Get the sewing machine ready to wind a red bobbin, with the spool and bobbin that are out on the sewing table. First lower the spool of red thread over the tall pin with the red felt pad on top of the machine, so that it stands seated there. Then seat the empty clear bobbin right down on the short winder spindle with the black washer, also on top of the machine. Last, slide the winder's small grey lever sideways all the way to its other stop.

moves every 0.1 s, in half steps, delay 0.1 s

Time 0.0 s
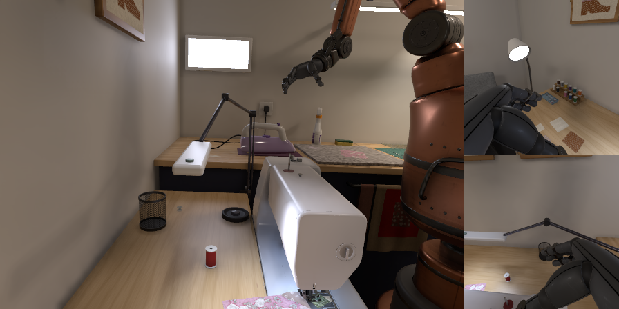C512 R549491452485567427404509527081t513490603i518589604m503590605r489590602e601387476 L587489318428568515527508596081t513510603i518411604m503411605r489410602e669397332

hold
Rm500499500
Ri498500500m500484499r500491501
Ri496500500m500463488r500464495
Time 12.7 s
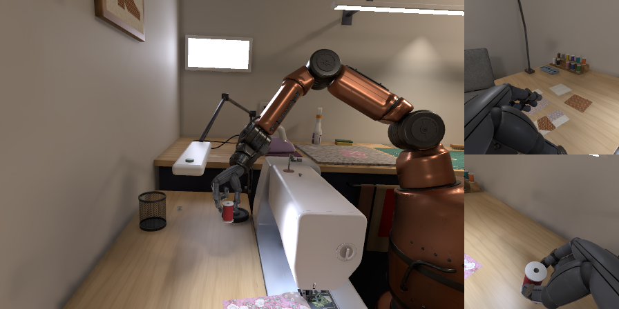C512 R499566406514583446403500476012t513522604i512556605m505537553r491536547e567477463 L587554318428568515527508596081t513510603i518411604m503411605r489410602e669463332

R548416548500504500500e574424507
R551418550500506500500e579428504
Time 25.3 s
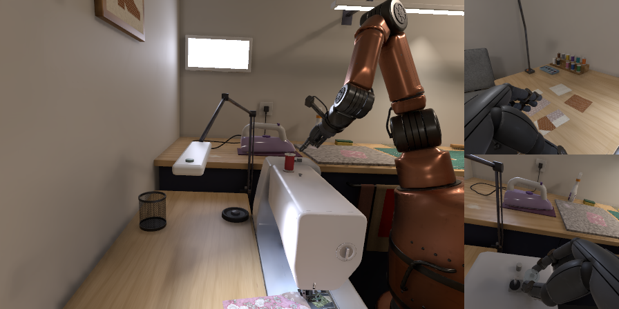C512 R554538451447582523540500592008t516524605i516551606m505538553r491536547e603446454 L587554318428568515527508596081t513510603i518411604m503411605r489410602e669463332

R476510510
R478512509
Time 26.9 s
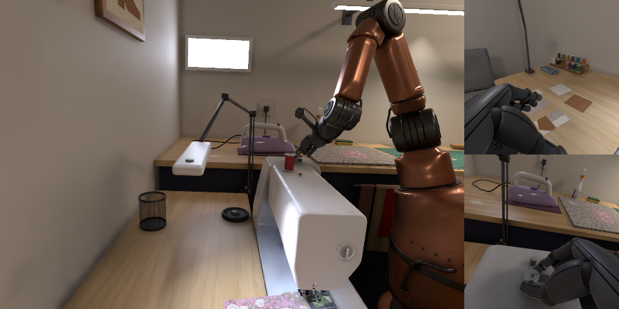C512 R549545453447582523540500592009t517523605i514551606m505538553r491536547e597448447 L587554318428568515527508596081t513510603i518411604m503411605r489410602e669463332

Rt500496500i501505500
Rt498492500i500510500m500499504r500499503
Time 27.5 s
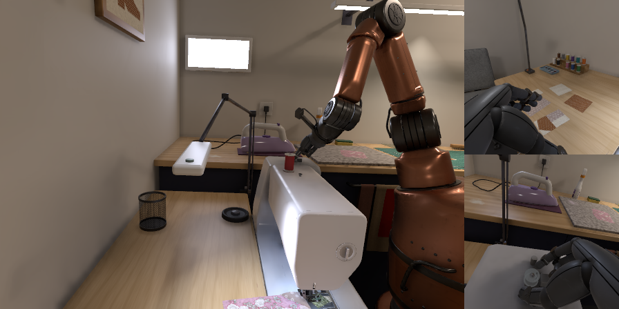C512 R549546453447582523540500592020t514517605i514562606m505537559r492534552e597448447 L587554318428568515527508596081t513510603i518411604m503411605r489410602e669463332

R506486501m500500502r500500502
R516490500t499500500
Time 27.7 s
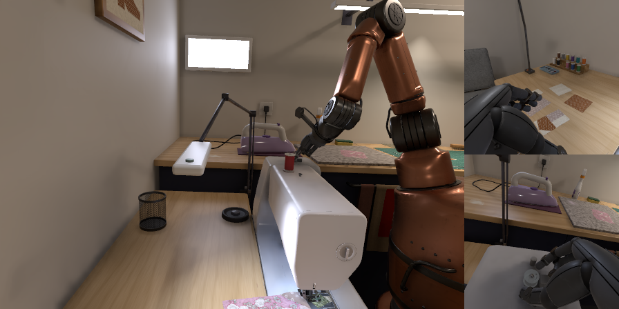C512 R549545453447582523540500592019t513517605i513562606m505537561r492534554e597448448 L587554318428568515527508596081t513510603i518411604m503411605r489410602e669463332

R529496499m500500501
R527504500
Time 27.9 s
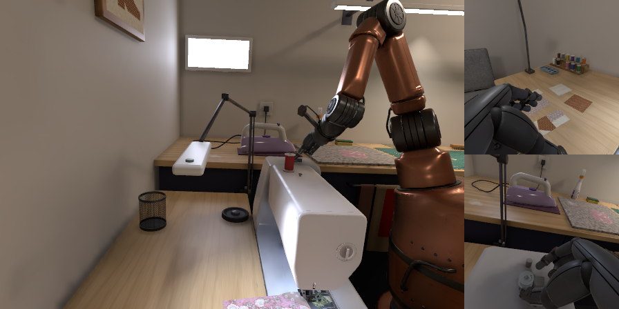C512 R551544453447582523540500592019t513517605i513562606m505537562r492534555e598447449 L587554318428568515527508596081t513510603i518411604m503411605r489410602e669463332

R517512504
R510514508
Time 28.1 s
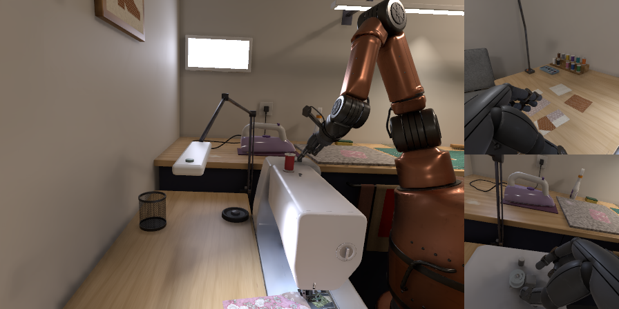C512 R554545453447582523540500592019t513517605i513562606m505537562r492534555e599447450 L587554318428568515527508596081t513510603i518411604m503411605r489410602e669463332

R505508513
R502504516
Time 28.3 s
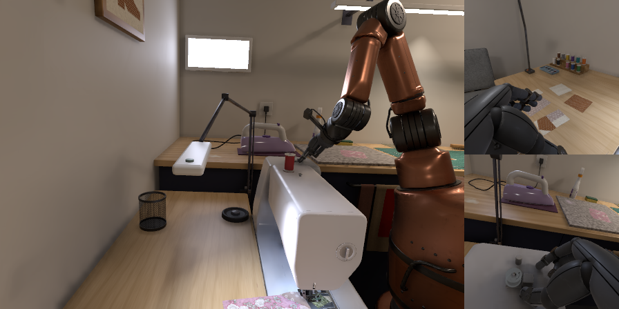C512 R555546454447582523540500592019t513517605i513562606m505537562r492534555e599447450 L587554318428568515527508596081t513510603i518411604m503411605r489410602e669463332

R500500516
R500500516
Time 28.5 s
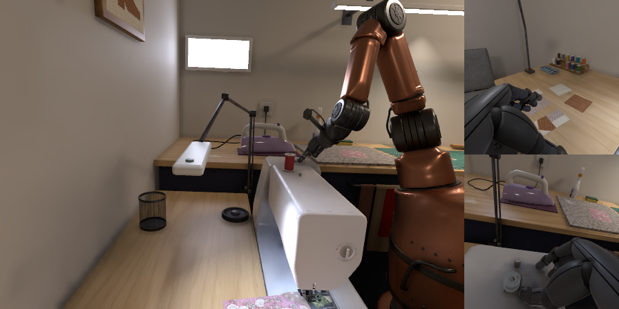C512 R555546455447582523540500592021t513515605i513561606m505537562r492534555e599447450 L587554318428568515527508596081t513510603i518411604m503411605r489410602e669462332

R500502518t500503499
R500502518t501506499
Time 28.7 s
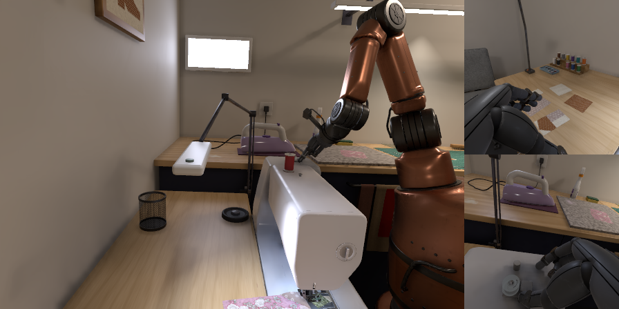C512 R555546456447582523540501592025t511512605i513561606m505537562r492534555e600447452 L587554318428568515527508596081t513510603i518411604m503411605r489410602e669463332

R500502516t502509499 L500498502
R499502513t503512499
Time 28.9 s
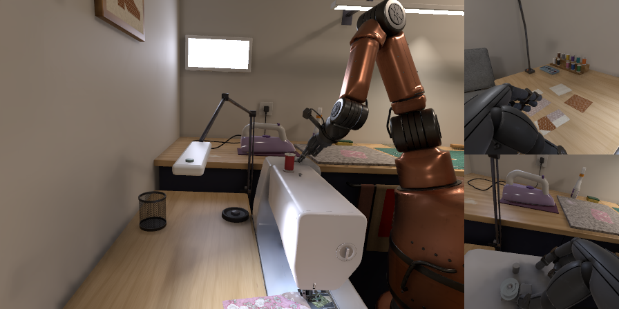C512 R555546458447582522540501592027t511509605i513561606m505537562r492534555e600447453 L587554318428568515527508596081t513510603i518411604m503411605r489410602e669463332

Rt503512499
Rt501506499i499497499
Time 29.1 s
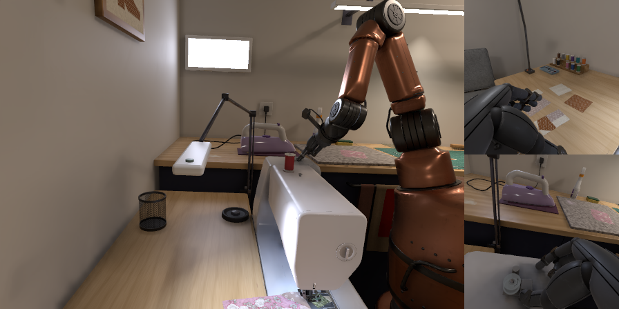C512 R555546459447582523540501592022t512514604i513561606m505537562r492534555e600447453 L587554318428568515528508596081t513510603i518411604m503411605r489410602e669462332

Rt501509499i500491498m500500499r500500499
Rt501512498i501488497m500500498r500500498
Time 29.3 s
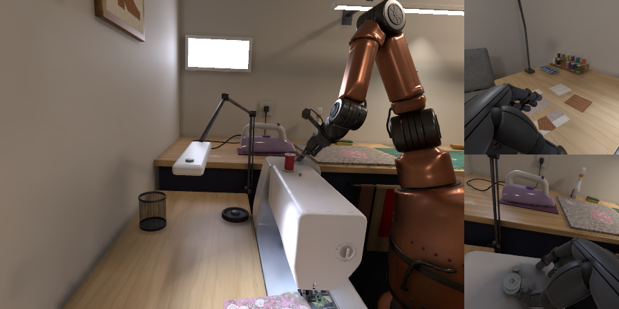C512 R555546458447582523540500592020t512515604i513560605m505537562r492534555e600447453 L587554318428568515528508596081t513510603i518411604m503411605r489410602e669462332

R501496496t501507499i501496499
R502488489t501496501i500513502m500500501r500500501
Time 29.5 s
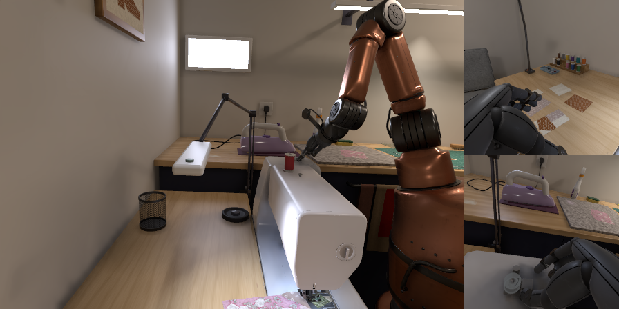C512 R555546458447582523540500592015t512516604i514552603m505537561r492534554e600447453 L587554318428568515527508596081t513510603i518411604m503411605r489410602e669462332

R510466489t501486500i499524502
R519442492t500484500i499521501
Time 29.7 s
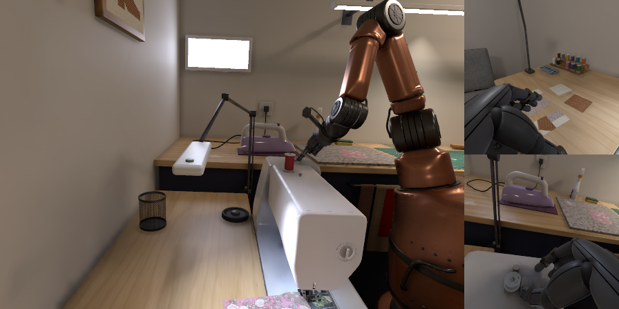C512 R555544457447582523540500592020t513516605i513560605m505537561r492534554e600447453 L587554318428568515528508596081t513510603i518411604m503411605r489410602e669462332

R526430496
R527430500
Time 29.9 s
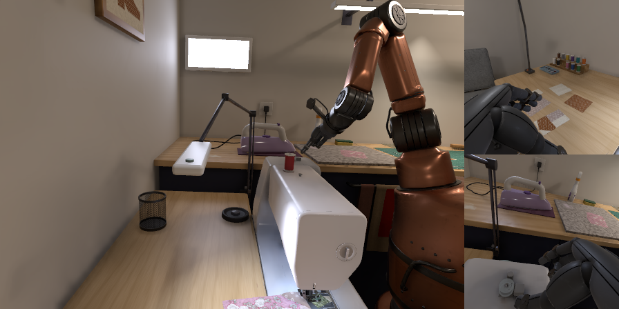C512 R558537456447582523540500592038t513505604i513575606m505537562r492534555e605446459 L587554318428568515528508596081t513510603i518411604m503411605r489410602e669462332

R523440503
R517454502
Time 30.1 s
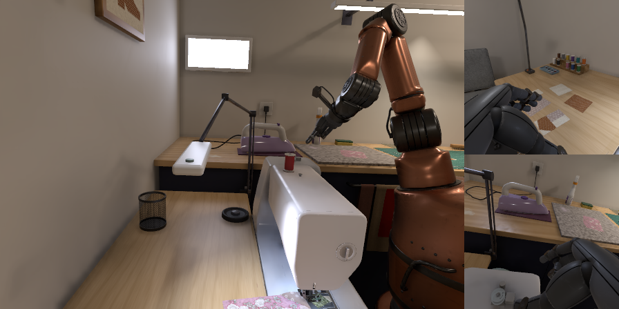C512 R561530456447582523540501592042t512502604i512577606m505537562r492534555e611446467 L587554318428568515527508596081t513510603i518411604m503411605r489410602e669462332

R508474500
R502490500
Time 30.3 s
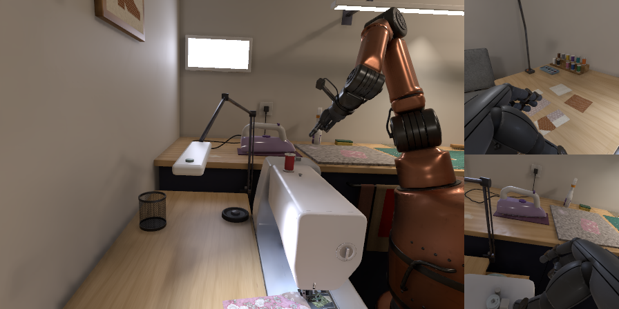C512 R563525456447582523540501592042t512502604i512577606m505537562r492534555e614447471 L587554318428568515527508596081t513510603i518411604m503411605r489410602e669462332

hold
hold
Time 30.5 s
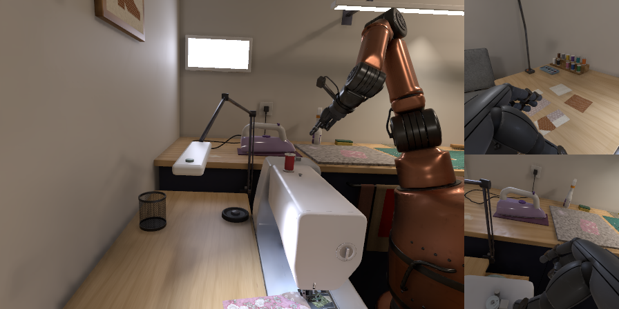C512 R563525456447582523540500592042t512502604i512577606m505537562r492534555e615447472 L587554318428568515527508596081t513510603i518411604m503411605r489410602e669462332

hold
hold
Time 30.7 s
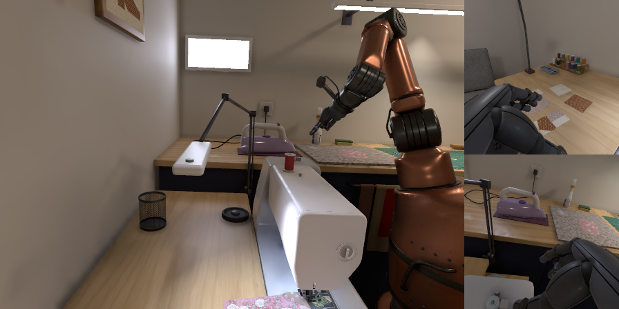C512 R563525456447582523540500592042t512502604i512577606m505537562r492534555e615447472 L587554318428568515527508596081t513510603i518411604m503411605r489410602e669462332

hold
hold
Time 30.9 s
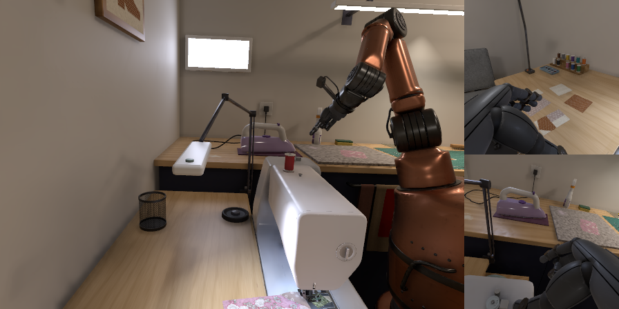C512 R563525456447582523540500592042t512502604i512577606m505537562r492534555e614447472 L587554318428568515527508596081t513510603i518411604m503411605r489410602e669462332

hold
hold
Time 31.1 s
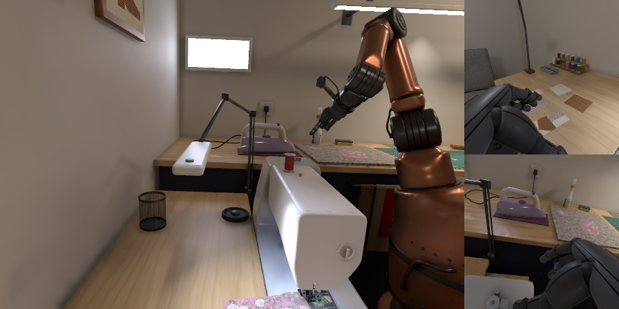C512 R563525456447582523540500592042t512502604i512577606m505537562r492534555e614447472 L587554318428568515527508596081t513510603i518411604m503411605r489410602e669462332

done
